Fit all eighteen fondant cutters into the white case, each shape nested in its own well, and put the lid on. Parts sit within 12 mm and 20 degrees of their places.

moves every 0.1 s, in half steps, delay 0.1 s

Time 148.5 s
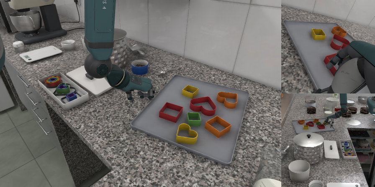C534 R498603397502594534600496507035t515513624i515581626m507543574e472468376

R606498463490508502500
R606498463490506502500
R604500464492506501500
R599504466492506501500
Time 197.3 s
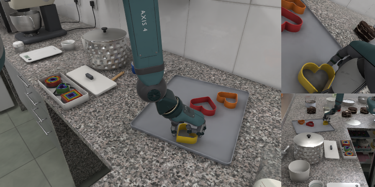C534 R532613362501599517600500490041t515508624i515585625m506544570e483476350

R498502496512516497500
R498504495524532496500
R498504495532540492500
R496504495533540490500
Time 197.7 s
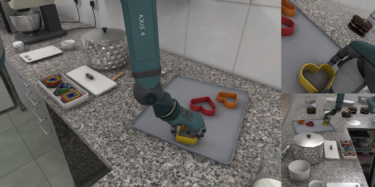C534 R531614361507596528597500475040t515509624i515585625m506544569e483477349

R493506494534536487500
R495506494535534484500
R495506494536532482500
R496504495531526481500
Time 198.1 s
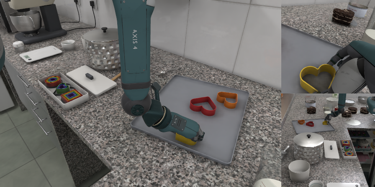C534 R531614361526585546587500451040t515509624i515585625m506544569e484482348

R497502499508508494500
R503500501488490508500
R503496501484488509500
Rt500503500i500497500
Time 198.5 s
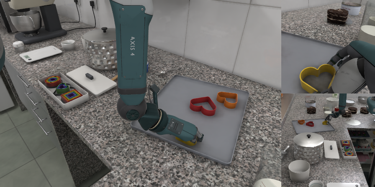C534 R531614361529583548585500448040t515509624i515584625m506544569e485485348

R500498500t500501500i500499500
R500498500t500499500i500501500
Rt500497500i500503500
Rt500495500i500505500
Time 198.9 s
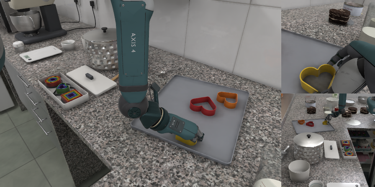C534 R531614361528584547586500449042t515508624i515586625m506544569e484483348

Rt500494500i500506500m500500503
Rm500500504
Rm500500504
Rm500500503
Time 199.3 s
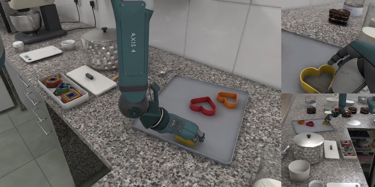C534 R531614361528584547586500449050t515502624i515592625m506543572e484483348

hold
hold
R500474500
R500452500496496500500
R502454504479480498500
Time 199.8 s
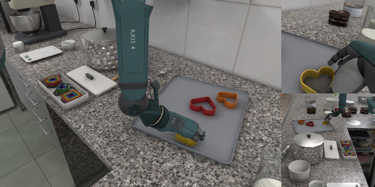C534 R531610361528584547586500449051t515502624i515592625m506543574e484482348

R501472508463464497500
R504482514454454495500
R503488516454452495500
R501490517454452495500
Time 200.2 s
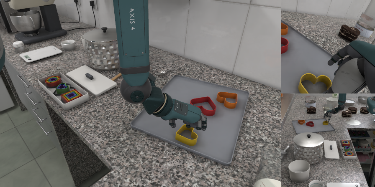C534 R531605362520594529596487476051t515502624i515592625m506543574e482473349

R499494516454452495500
R499498516454452495500
R499502516455452492500
R497504517455452492500
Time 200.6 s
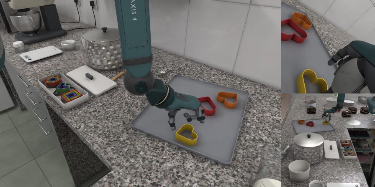C534 R531604364519598502597481516051t515502624i515592625m506543574e481470352

R496508515455452492500
R496510515455450492500
R495514513454450490500
R496516511454452490500
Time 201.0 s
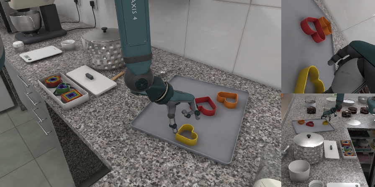C534 R531606366528593478583488554051t515502624i515592625m506543574e480471356

R495516509458456490500
R496512506473472495500
hold
R500500500498498501500
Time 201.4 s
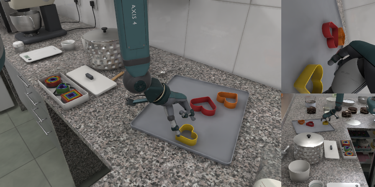C534 R530608367541584465566500575051t515502624i515592625m506543574e480474359

hold
hold
R502510499
R502522499t500501500i500499500
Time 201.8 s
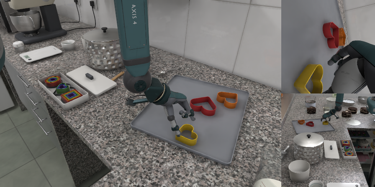C534 R530608367541584464566500576051t515502624i515592625m506543574e480474359

R501526497t500505500i500495500m500500499
R499524498t500503500i500497500m500500501
R500514500t500505500i500496500m500500499
R498506501t500500501i500501500m500500501
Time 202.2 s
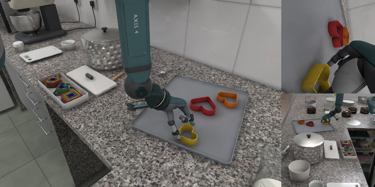C534 R531613367540584464566500575046t515505624i515588625m506543574e482479359

Rt500499500i500501500
Rt500504500i500495500
R500500500t500503500i500495500
Rt500504500i500495500
Rt500499500i500499500
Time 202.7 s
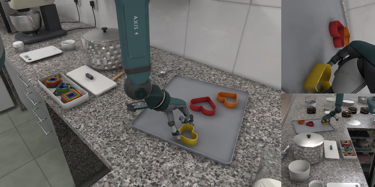C534 R531614367540584464566500575041t515508625i515585625m506543574e482480359

Rt500503500i500496500m500500498
Rm500500497
Rt500504500m500500497
Rm500500497
Ri500496500m500500497
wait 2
R503500501510512508500
R505500502520526520500
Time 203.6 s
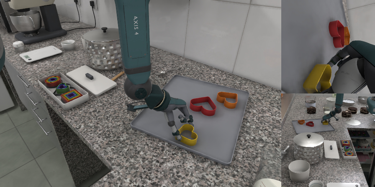C534 R531614367540584464566500575040t515508625i515583625m506544569e482480359

R508500503526532523500
R506500504525534522500
R504498505526536519500
R505498502525536517500
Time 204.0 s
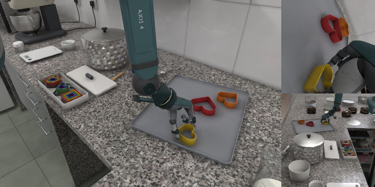C534 R531614368521594473580500560040t514508624i515583625m506543569e481477358

R505498502526538514500
R503500503527538512500
R503500501526538510500
R500500500526538508500
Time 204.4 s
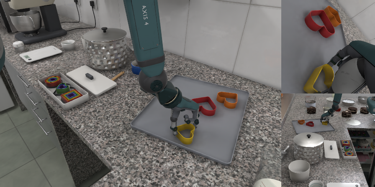C534 R531614369505599489593499536040t515508624i515583625m506543569e481476356

R500500500527538505500
R500500500523532503500
R501500502503502501500
R500496504481474498500
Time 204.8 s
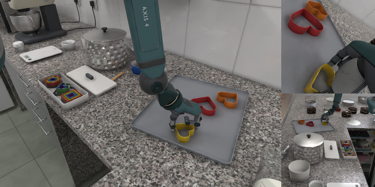C534 R531614370500600507600500510040t515508624i515583625m506543569e482476355

R500470504481474498500
R497446503493488499500
R483442510498494501500
R465456520500494500500
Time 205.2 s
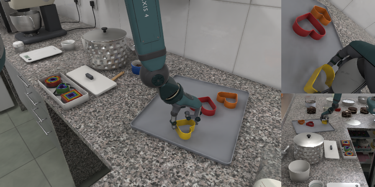C534 R531608370501600498597500523040t515508624i515583625m506543569e480471356

R443472535500490500500
R424484546500486500500
R411492551500484500500
R404498555501482502500
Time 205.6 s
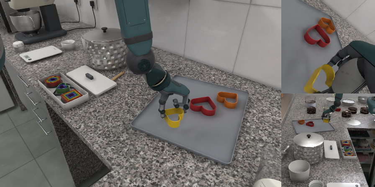C534 R520601376501600498595500530040t515508624i515583625m506543569e476462360

R403500557501480502500
R401500558500478500500
R402500560500476500500
R402500560500474500500
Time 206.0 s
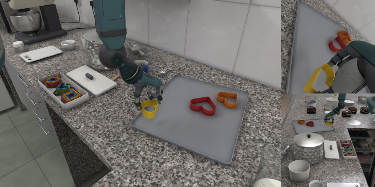C534 R500601388501600498590500543040t515508624i515583625m506543569e471460371

R399502559501472502500
R399502559501472502500
R399500559501470502500
R399500559501468502500
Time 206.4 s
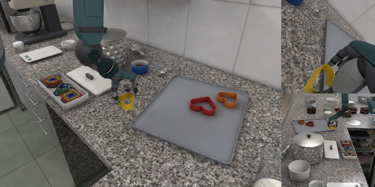C534 R479601399502600498580500560040t515508624i515583625m506543569e463460384

R399500559501468502500
R398500560501466502500
R398502560501466502500
R398502560501466502500
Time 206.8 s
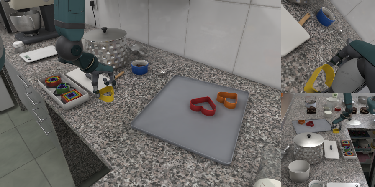C534 R459601411502600498563500577040t515508624i515583625m506543569e452461398

R399500559501464502500
R398500560500464500500
R398500560501464502500
R398500560501466502500
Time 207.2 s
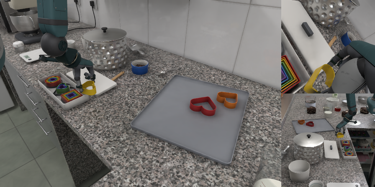C534 R438601423502600498542500591040t515508624i515583625m506543569e435461409

R397500558501466502500
R400502554501468502500
R411506551503472501500
R427510542501478502500
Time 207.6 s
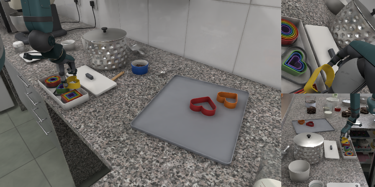C534 R418601435503600499518500598040t515508624i515583625m506543569e417460415

R445518529501484502500
R463522519501490502500
R478516510
hold
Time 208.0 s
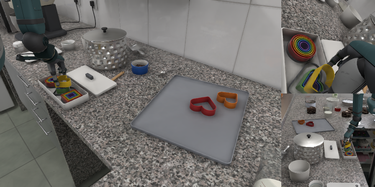C534 R406605441503600500506500600040t515508624i515583625m506543569e408464418

hold
hold
R500502500
R501506502
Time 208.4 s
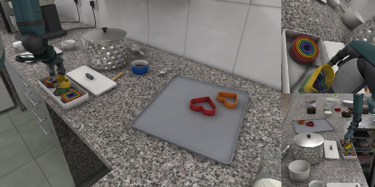C534 R405605442502600500506500600040t515508624i515583625m506543569e407465418

R501512502
R500520500
R499524498
R499526498
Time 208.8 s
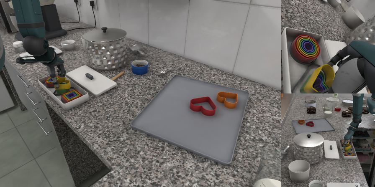C534 R405608442502600500506500600040t515508624i515583625m506543569e407467420

R499526498
R499522498
R499514498
hold
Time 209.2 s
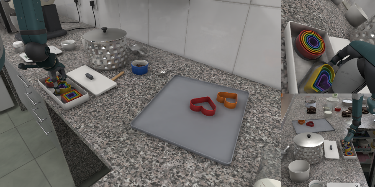C534 R405613442502600500506500600040t515508624i515583625m506543569e407473421

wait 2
Ri500497500
Rt500501500i500499500
Rt500499500i500501500
Rt500497500i500503500
Rt500497500i500503500
hold
R500494500i500504500m500500502
R500472500t500499500m500500504
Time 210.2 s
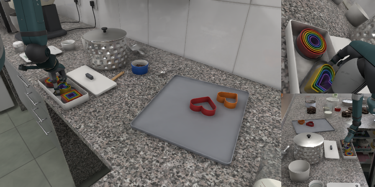C534 R405614442502600500506500600045t515505624i515586625m506543569e407473422

R506450499500502500500m500500504
R530450493502506499500m500500503
R560462486501512497500t500505500i500494500m500500502
R586478481500518496500t500511500i500488500
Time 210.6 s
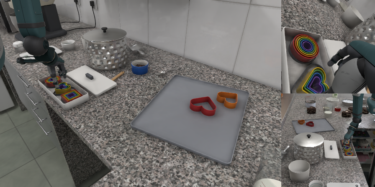C534 R407606441502600500508499600047t515504624i515589625m506543573e409465419

R604490477499522494500t500511500i500488500
R611498474499524494500t500510500i500488500
R613500473499524494500t500509500i500488500
R614500475499524494500t500509500i500487500
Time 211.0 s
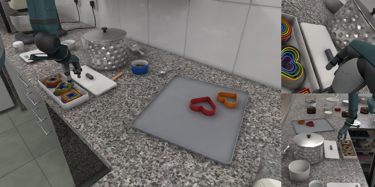C534 R427603437506600500522499597029t515515625i515576625m506543574e423463414

R616500474498524495500t501509500i501491500
R616500474498522495500t501510500i501494500
R616500474499522492500t500501499i500497499
R615500472499520492500t500502499i500494499m500500498
